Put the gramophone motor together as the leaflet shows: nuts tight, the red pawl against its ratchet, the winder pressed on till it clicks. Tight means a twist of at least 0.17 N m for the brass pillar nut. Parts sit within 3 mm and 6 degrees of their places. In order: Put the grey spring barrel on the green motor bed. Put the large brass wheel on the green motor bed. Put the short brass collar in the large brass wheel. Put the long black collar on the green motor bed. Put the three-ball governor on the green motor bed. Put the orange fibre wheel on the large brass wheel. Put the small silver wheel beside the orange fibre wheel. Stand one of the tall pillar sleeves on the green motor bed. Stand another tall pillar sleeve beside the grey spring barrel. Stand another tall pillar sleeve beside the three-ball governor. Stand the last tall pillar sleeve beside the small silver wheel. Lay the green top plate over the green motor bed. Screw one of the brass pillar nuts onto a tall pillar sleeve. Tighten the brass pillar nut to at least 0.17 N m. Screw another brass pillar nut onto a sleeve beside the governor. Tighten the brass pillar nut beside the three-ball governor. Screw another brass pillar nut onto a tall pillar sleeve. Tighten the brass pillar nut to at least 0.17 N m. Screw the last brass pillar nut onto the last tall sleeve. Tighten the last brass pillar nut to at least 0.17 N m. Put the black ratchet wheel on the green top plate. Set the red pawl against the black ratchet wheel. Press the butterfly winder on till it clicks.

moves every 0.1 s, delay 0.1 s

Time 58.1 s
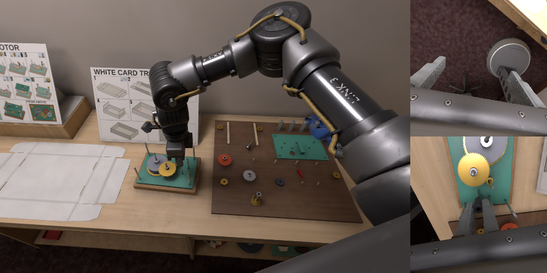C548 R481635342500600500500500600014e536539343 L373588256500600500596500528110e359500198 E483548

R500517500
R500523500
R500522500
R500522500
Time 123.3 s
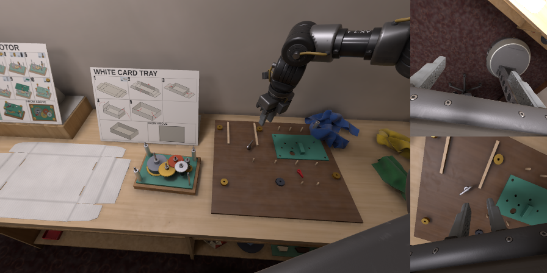C548 R562626380495599510590500544029e609538333 L373588256500600500596500528110e359500198 E483548

R558506519503520501500
R558508519503519500500
R558509520503520500500
R557510519503520500500
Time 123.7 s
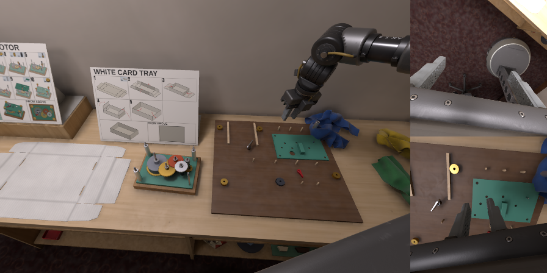C548 R586628388497599515598501517029e618542327 L373588256500600500596500528110e359500198 E483548

R557511519503520500500
R556513518503519499500
R554515518503518499500e498509502
R544516514502515499500
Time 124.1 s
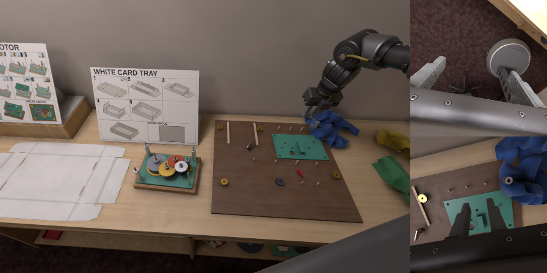C548 R609633395502598519599500489029e621547326 L373588256500600500596500528110e359499198 E483548

R532515511502511499500
R517515506
R505512503501502500500
R500507500
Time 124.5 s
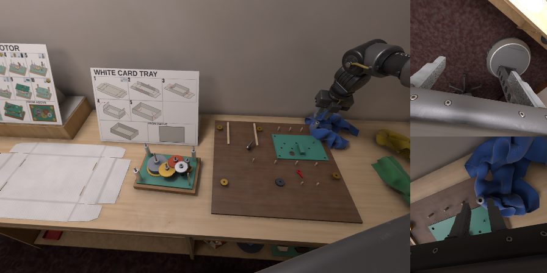C548 R621640399505598520597500476029e619551327 L373588256500600500596500528110e359500198 E483548

hold
R500500500
hold
hold
R500505500500497500500
